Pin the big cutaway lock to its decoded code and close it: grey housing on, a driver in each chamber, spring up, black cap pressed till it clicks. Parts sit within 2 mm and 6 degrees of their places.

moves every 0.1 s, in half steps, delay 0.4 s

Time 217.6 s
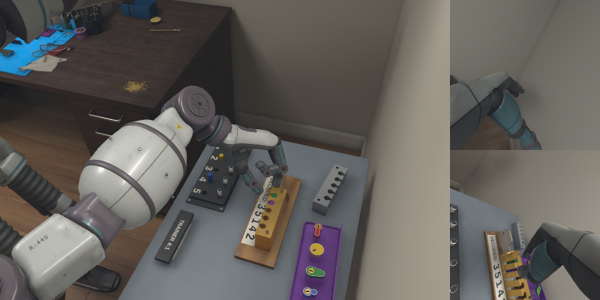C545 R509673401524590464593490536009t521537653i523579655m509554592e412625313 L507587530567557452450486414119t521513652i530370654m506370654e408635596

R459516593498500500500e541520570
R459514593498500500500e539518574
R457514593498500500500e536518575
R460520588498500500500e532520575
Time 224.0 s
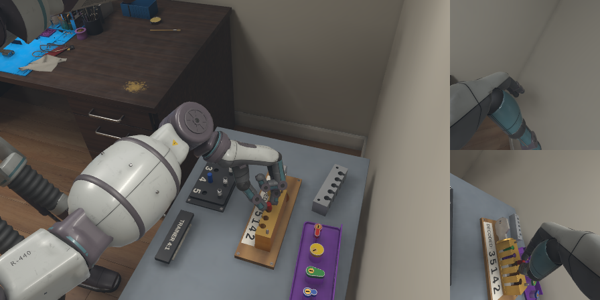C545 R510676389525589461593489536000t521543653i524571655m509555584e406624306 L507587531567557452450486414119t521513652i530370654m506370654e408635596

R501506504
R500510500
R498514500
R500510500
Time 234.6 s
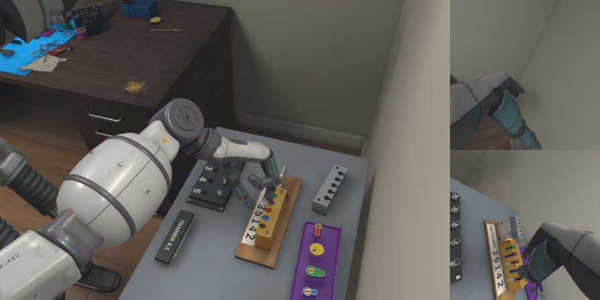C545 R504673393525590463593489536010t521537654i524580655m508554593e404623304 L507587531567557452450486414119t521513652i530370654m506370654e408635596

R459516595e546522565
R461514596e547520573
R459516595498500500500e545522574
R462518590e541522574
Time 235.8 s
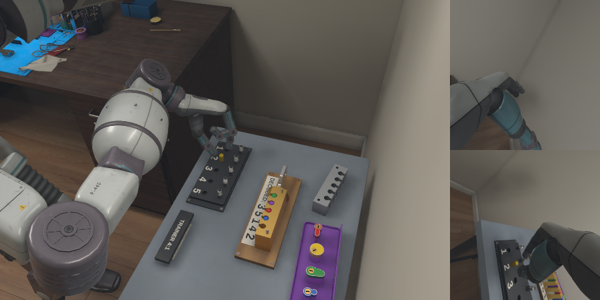C545 R483689443525589462593489536010t521537654i524580655m508554593e427638340 L507587531567557452450486414119t521513652i530370654m506370654e408635596

hold
hold
hold
R500504500t501504500i500496500
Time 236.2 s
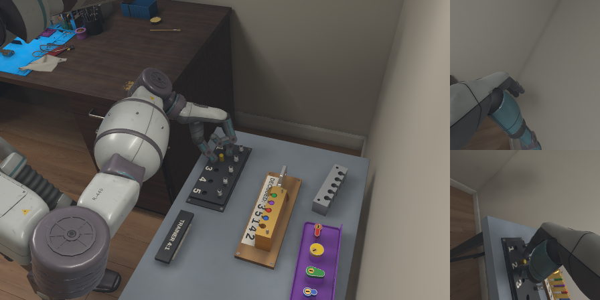C545 R483692443525589461593489536010t521537653i524580655m508554593e427640340 L507587531567557452450486414119t521513652i530370654m506370654e408635596

R500506500t500506500i500494500
R502506500t501506500i500494500
Rt502506500i501494500
R502504500t502506500i501494500
Rt502506500i501494500
Rt502503499i500497499
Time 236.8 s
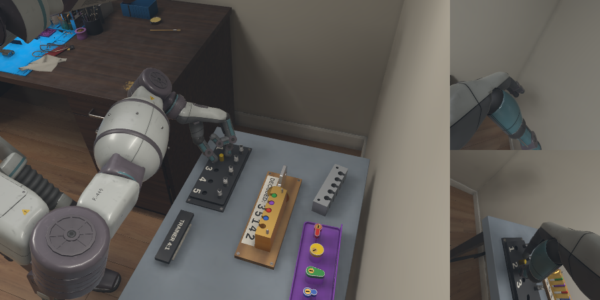C545 R483692443525589461593490536004t519540654i524575655m508554593e427640341 L507587531567557452450486414119t521513652i530370654m506370654e408635596

Rt503506497i501494497m500500498
Rt503510496i501490496m500499496
R500500500t503511497
R500484500m500500496
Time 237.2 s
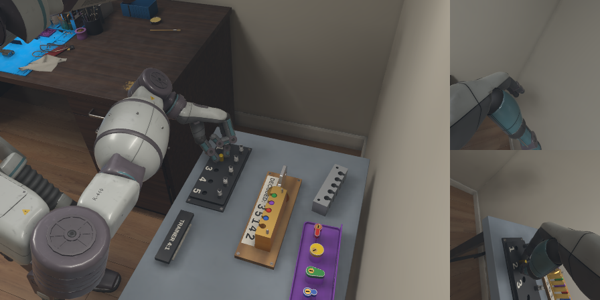C545 R483692443525589461593490536000t519543654i524572656m508554593e427640341 L507587531567557452450486414119t521513652i530370654m506370654e408635596

R502462498t503508498i501492497m500500496e506476497
R506440487t502505499i501495498m500500496e506462487
R510430469t502504499i501496499m500500496e500456472
R518446438m500501497e481464445
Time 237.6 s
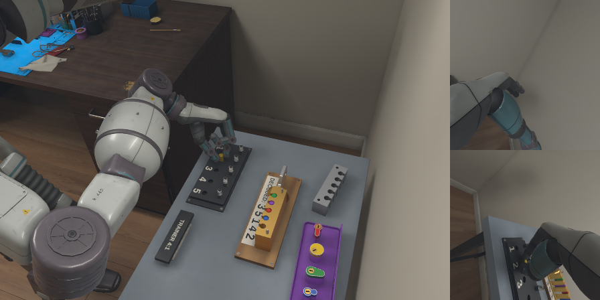C545 R483692443525589461593490536000t520544653i524571655m508553589e427640341 L507587531567557452450486414119t521513652i530370654m506370654e408635596

R526468411e464470425
R532482395i500494498e452476417
R534484394i500495498e450476419
R532484397e448476422
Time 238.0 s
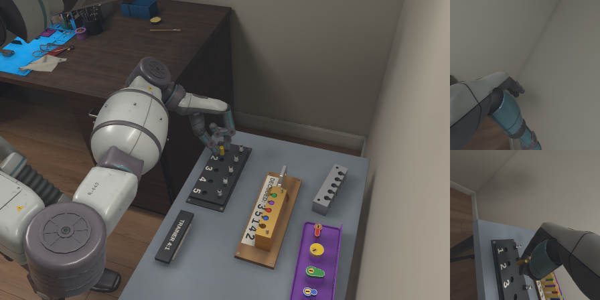C545 R485680439525589462593489536000t520544653i524572655m508554584e426632334 L507587531567557452450486414119t521513652i530370654m506370654e408636596

R531484399t501506498i501494498e447478428
R532482397t501507498i501493498m500501499e444478434
R532484397t501506499i501494499e444480438
R531484399t501505499i501495499e447478445
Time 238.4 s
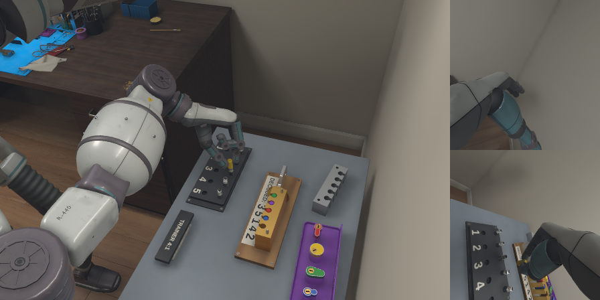C545 R491676417525589462593489536000t520543653i524571655m508555583e416627317 L507587530567557452450486415119t521513652i530370654m506370654e408636596

R531490405i501494498e452482451
R531496421t502507498i501493498m500500499e460492464
R530508439t502506498i501494498e473498478
R525520463t502507498i501493498e487504490
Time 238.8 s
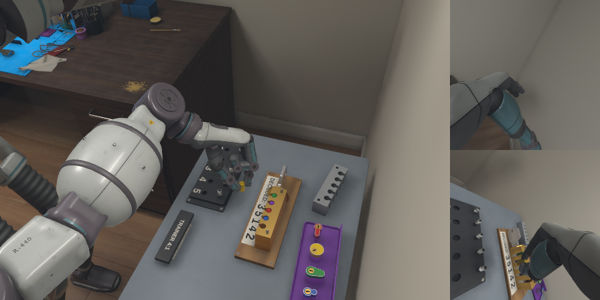C545 R498672396525589461593490536000t520543653i524571655m508555582e404622304 L507587531567557452450486415119t521513652i530370654m506370654e408636596

R521526481t501506498i501494498m500500499
R511518495t501505499i500495499
Ri500496499m500499501
R500500500m500499502
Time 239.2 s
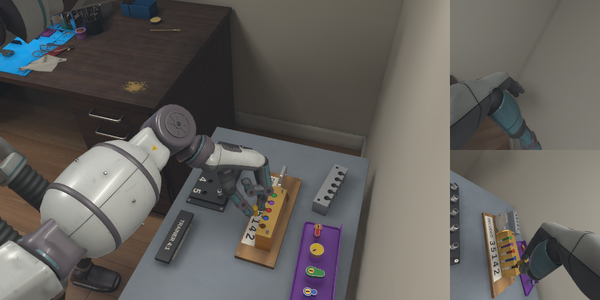C545 R504673381525589461593490535000t520544653i525571655m508556581e398621299 L507587531567557452450486414119t521513652i530370654m506370654e408636596

hold
Rm500500502
hold
hold
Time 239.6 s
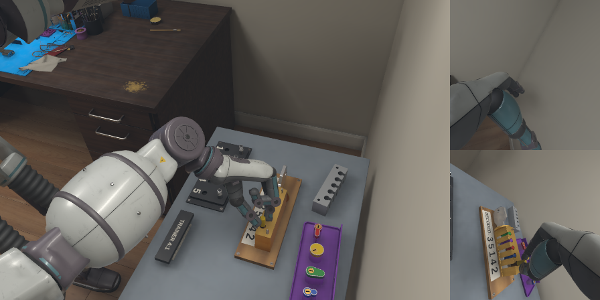C545 R506676379525589461593490536000t520543653i524571655m508555581e398623299 L507587531567557452450486414119t521513652i530370654m506370654e408635596

hold
R502502500
R502506500
R502512500
R500514500
R500514500
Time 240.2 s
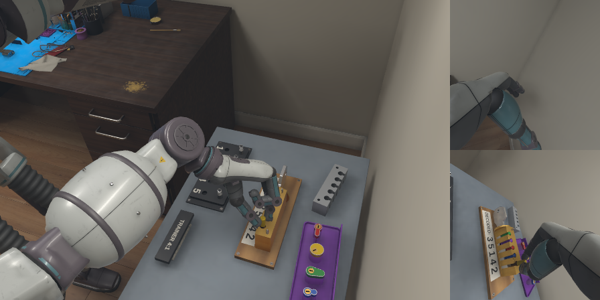C545 R506676379525589461593490536000t520543653i524571655m508555584e398623299 L507587531567557452450486414119t521513652i530370654m506370654e408635596

hold
hold
hold
hold
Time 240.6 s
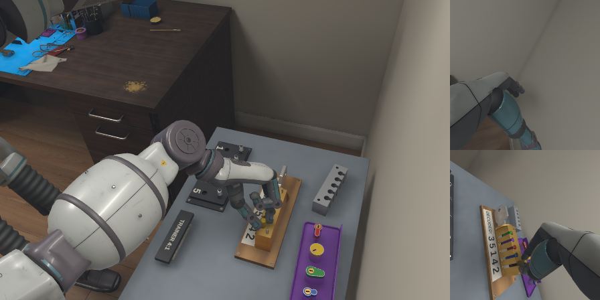C545 R506678379525589461593490536000t520543653i524571655m509555584e398624299 L507587531567557452450486414119t521513652i530370654m506370654e408635596

hold
Rt500502499i500497499
Rt500499500i500499500
Ri500501500
hold
Rt500499500i500502500
hold
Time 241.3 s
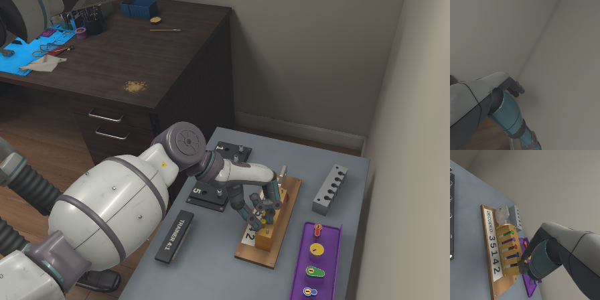C545 R506679379525589461593490536000t520543653i524571655m509555584e398624300 L507587531567557452450486414119t521513652i530370654m506370654e408635596

Rt500495500i499505500
Rt501492500i499508499m500499504
Rt502490500i499511499m500500507
Rt502489500i499511500
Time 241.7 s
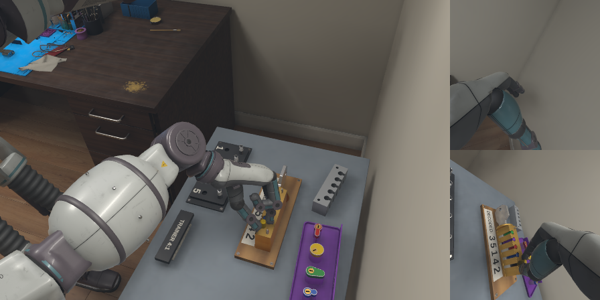C545 R506679379525589461593490536002t519542653i524573655m509555584e398624300 L507587531567557452450486414119t521513652i530370654m506370654e408635596

Rt501489500i498511500m500500504
Rm500500502
Rt500496500i499505500m500500502
Ri500502500
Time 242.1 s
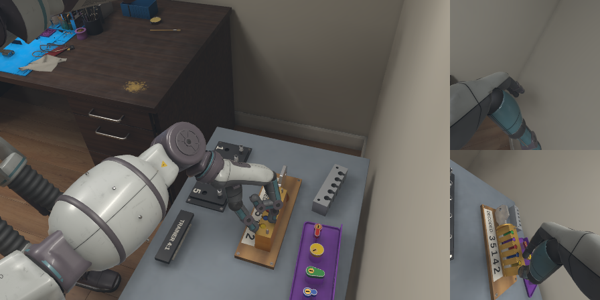C545 R506679379525589461593490536012t520534653i523580655m509554587e398624299 L507587531567557452450486414119t521513652i530370654m506370654e408635596

hold
hold
R502490502
R507472505500502500500
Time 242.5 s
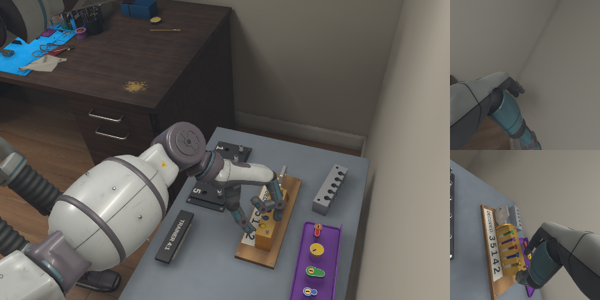C545 R506679379525589461593490536029t521524653i522592655m509554592e398624299 L507587531567557452450486414119t521513652i530370654m506370654e408635596

R522464517500510502500
R542474532499524504500e565486555
R556490546497534504500e586490580
R562502551497536504500
R564508551497536506500
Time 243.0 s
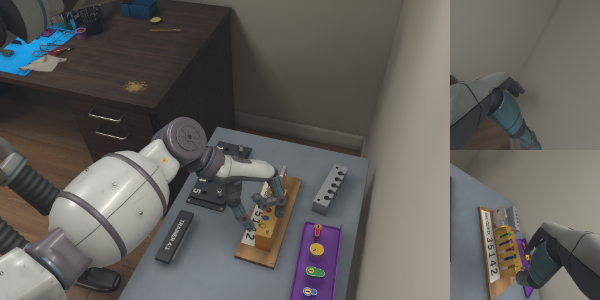C545 R508674380523589461594490533029t521524653i522592655m509554593e401623301 L507587530567557452450486414119t521513652i530370654m506370654e408635596

R564506547497536506500
R562506547497536504500 L498498500500500500500
R562506547500536502500e566500610
R564508549499536504500e561498615 L500500500
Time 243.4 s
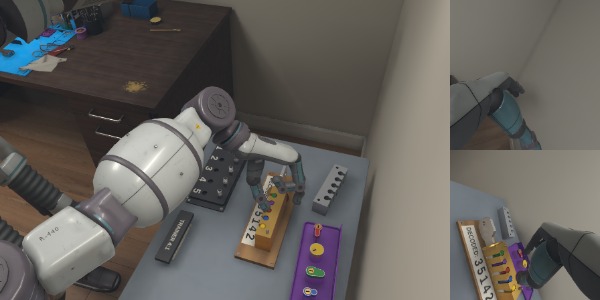C545 R520674390510589456599494509029t521524653i522592655m509554593e418622319 L507588531567557452450486414119t521513652i530370654m506370654e408635596

R564506549499536504500e556496622
R564510547499536504500e550500628
R565512545500536502500e543498635
R559522542500536502500e534500640
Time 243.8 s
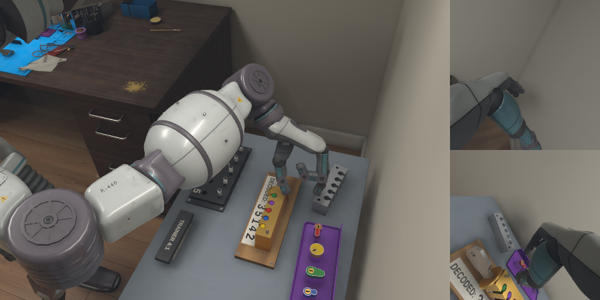C545 R532675399494589456598498482029t521524653i522592655m509554593e432623342 L507587531567557452450486414119t521513652i530370654m506370654e408635596

R555524540500534502500e524496642
R544528532500526500500
R533524525
R520516515498502498500
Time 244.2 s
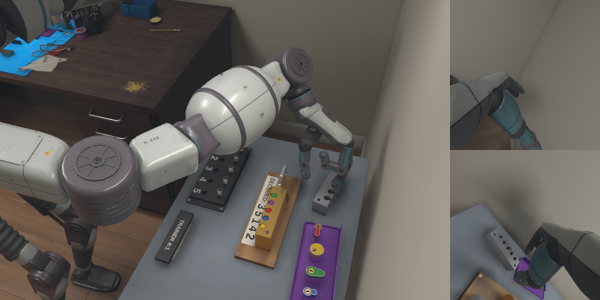C545 R545678408480589460590501457029t521524653i522592655m509554593e441622370 L507587531567557452450486414119t521513652i530370654m506370654e408635596

hold
hold
hold
hold
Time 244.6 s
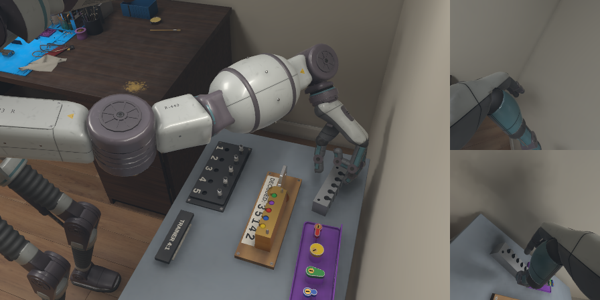C545 R551682414474589463584503447029t521524653i522592655m509554593e443622391 L507587531567557452450486414119t521513652i530370654m506370654e408635596

hold
hold
hold
R497510494500502500500
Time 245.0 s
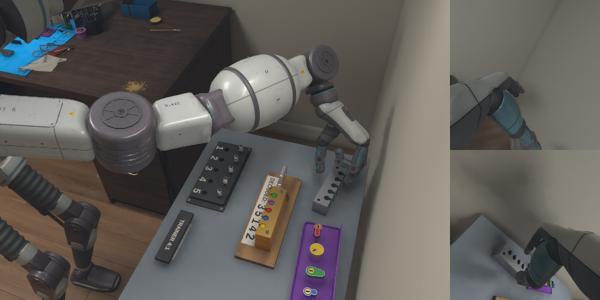C545 R552682414475589462585502447029t521524653i522592655m509554593e443622391 L507587531567557452450486414119t521513652i530370654m506370654e408635596

R494520487
R493532489
R499536496
R500534502
R500524502
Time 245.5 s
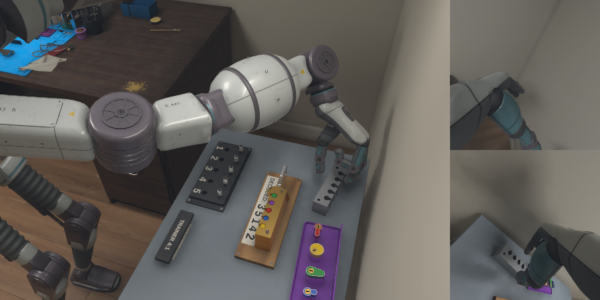C545 R551684413474589462584502446029t521524653i522592655m509554593e443624389 L507587531567557452450486414119t521513652i530370654m506370654e408635596

R500512502
R500504500
hold
hold
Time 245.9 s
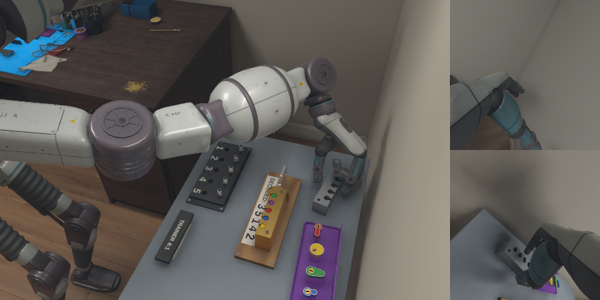C545 R551690412474589462584502446029t521524653i522592655m509554593e442627390 L507587531567557452450486414119t521513652i530370654m506370654e408635596

hold
Rt500503500i500498500
R498500502t500506500i500495500
Ri500495500
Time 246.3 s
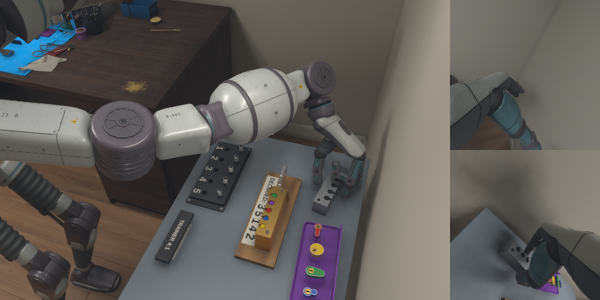C545 R551691412474589462584502446029t521524653i522592655m509554593e442627390 L507587531567557452450486414119t521513652i530370654m506370654e408635596

Rt500505500i500495500
Rt500504500i501495500
Rt500504500i501495500
Rt500504500i501495500
Rt500501500i500499500
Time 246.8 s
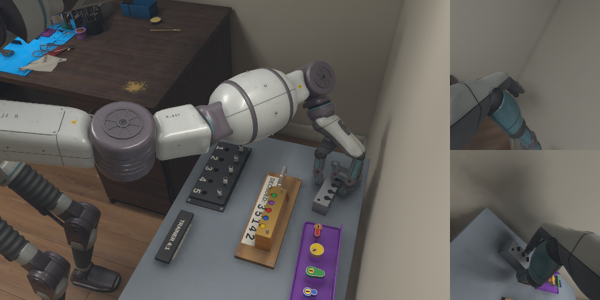C545 R550691412474589462584502446021t521529653i522587655m509554593e442628390 L507587531567557452450486414119t521513652i530370654m506370654e408635596

Rt501509498i501491498m500500498
Rt501517495i502482495m500499496
Rt502523493i503477492
R500498500i504478493m500500496
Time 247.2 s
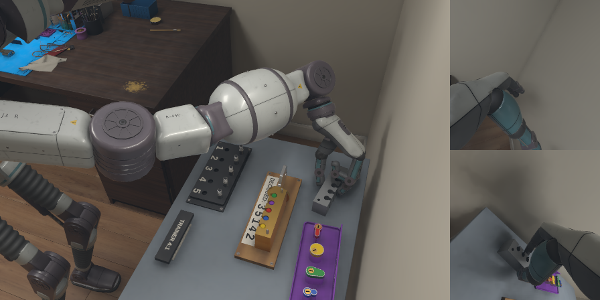C545 R550691412474589462584502446016t521532653i523583655m509554592e442628390 L507587531567557452450486414119t521513652i530370654m506370654e408635596

R500480500t502523493i504477493m500500496
R500460500m500500496
R500444500500492500500m500500496
R498442502500484500500e502470456
R496452499500474500500m500500496
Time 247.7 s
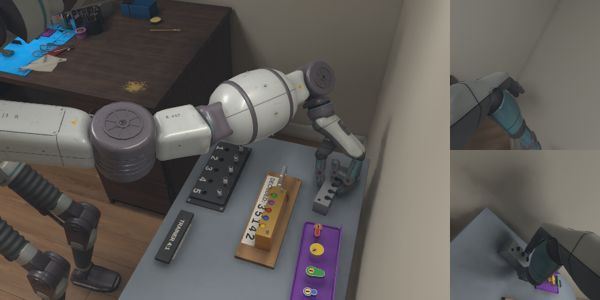C545 R550691412474589462584502446014t522534653i524582654m509554587e442627390 L507587531566557452450486414119t521513652i530370654m506370654e408635596

R494468499502466500500
R494478497502462502500m500501497
R494476497502462500500
R492476499500462500500
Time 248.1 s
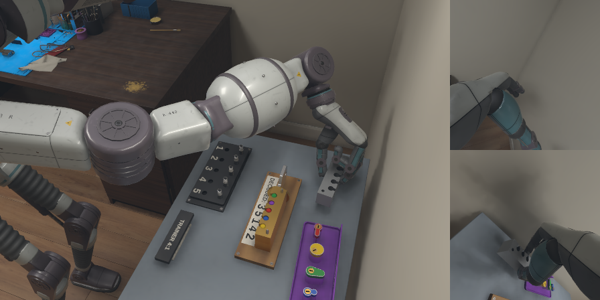C545 R550680413479589460590501456014t522534653i524582655m509554583e443622381 L507587531567557452450486414119t521513652i530370654m506370654e408635596

R488478496500462500500m500501499e487490434
R488478496502462502500e484488435
R487478494502462502500e482490435
R487480492502462500500e480494437
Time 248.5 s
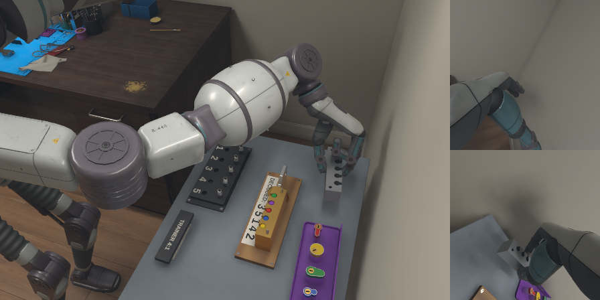C545 R550676412489589456598502479014t522534653i524582655m509555580e441622370 L507587531566557452450486414119t521513652i530370654m506370654e408635596

R485480490502462500500e478494437
R483482490502462500500e478496439
R481486489502462502500e476498440
R481486487502462500500e475496442
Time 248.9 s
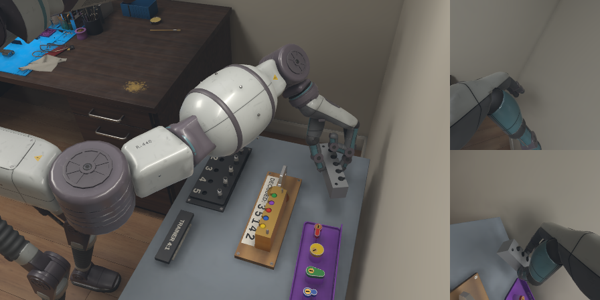C545 R548672411501589454600502507015t521534653i524582655m509556579e438620357 L507587531566557452450486414119t521513652i530370654m506370654e408635596

R481484487502462500500
R478490485500462500500
R478492485500462502500
R480494485502462502500
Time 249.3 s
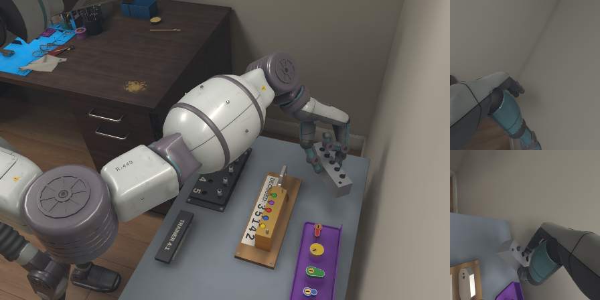C545 R545669409513589456594503534015t521534653i524582655m509556579e434619344 L507587531566557452450486414119t521513652i530370654m506370654e408635596

R480494485502462500500
R480496485502462500500e472496456
R480498483502462502500e473494460
R480498483500462502500e476496467
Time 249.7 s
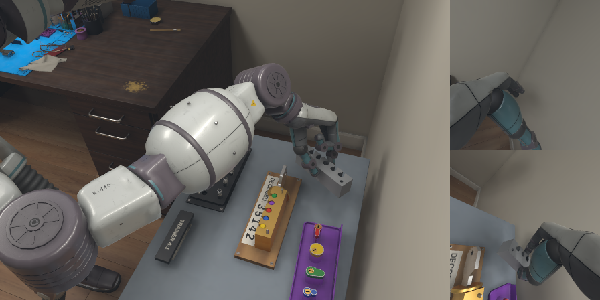C545 R541668407525589461581503558015t521534653i524582655m509556579e428619332 L507587531566557452450486414119t521513652i530370654m506370654e408635596

R480500485500462502500e476500469
R480498485502462502500e479502473
R482498484502462502500t503523494e479504475
R482498484500462500500e483506480
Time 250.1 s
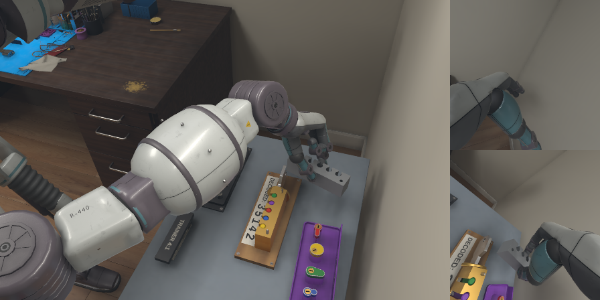C545 R537667404534589470562503579015t521534653i524582655m509556579e422619323 L507587531567557452450486414119t521513652i530370654m506370654e408635596

R482498484500462500500e484508484
R482498484500462502500e487512488
R484496484500462502500e491512493
R484498484502462500500e493516495
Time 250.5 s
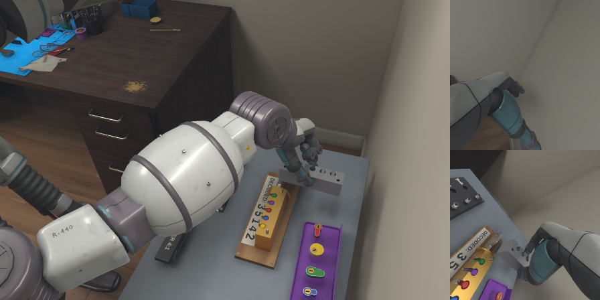C545 R534667401541589480538504592015t522534653i524582655m509556579e417619317 L507587531566557452450486414119t521513652i530370654m506370654e408635596

R484498486502462500500e494514497
R482498484500462500500e500512502
R482496485498462502500e503510506
R484496486500462502500e507508509
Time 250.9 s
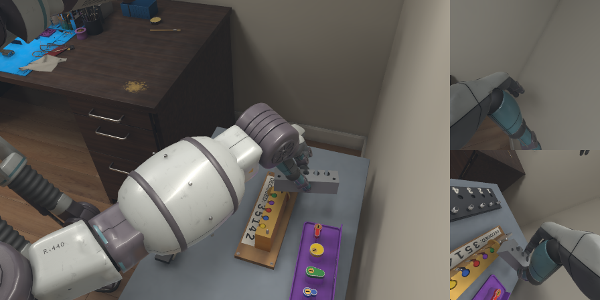C545 R530667398545589493507504600015t522534653i524582655m509556579e414622314 L507587531567557452450486414119t521513652i530370654m506370654e408635596

R485500488500462502500e509508511
R486500484500462500500e512504514
R486498484498462500500e512500516
R484498484498462500500e514498516
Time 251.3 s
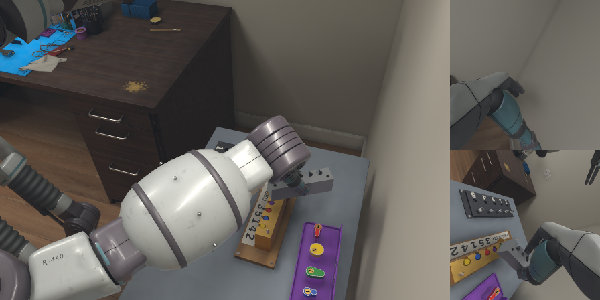C545 R526667395546589504483504598015t522534653i524582655m509556579e413624314 L507587531567557452450486414119t521513652i530370654m506370654e408635596

R485498488498462502500e517496520
R485498488498462502500e519494521
R488496486498462500500e519490521
R486498486498462500500e519488521
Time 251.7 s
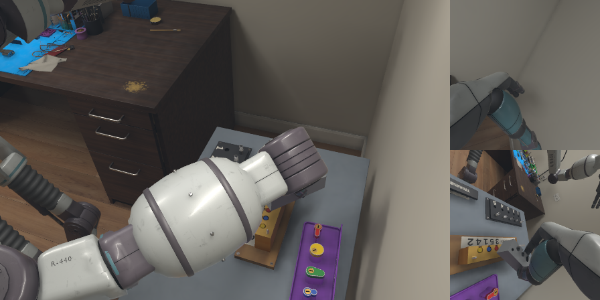C545 R523667392543589518454505588015t522534653i524582655m509556579e415626317 L507587531567557452450486414119t521513652i530370654m506370654e408635596

R485498488498462502500
R485500488498462502500
R487500488498462500500
R487500488498462500500
